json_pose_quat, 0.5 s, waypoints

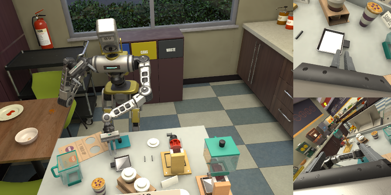R 378 -86 413, 66 74 -16, 62 -65 -44, 110. L 643 71 49, 67 22 -71, 30 -95 -1, 14. Base. Camera 1545 396 1043, -83 -10 -56, -7 100 -6
{"right": {"position": [0.378, -0.086, 0.413], "rotation": [0.391, -0.749, -0.147, -0.514], "gripper": 0.110}, "left": {"position": [0.643, 0.071, 0.049], "rotation": [0.061, -0.914, -0.141, -0.377], "gripper": 0.014}, "base": [0.000, 0.000, 0.000]}

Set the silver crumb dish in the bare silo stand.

{"left": {"position": [0.663, 0.079, 0.023], "rotation": [0.061, -0.912, -0.142, -0.379]}}
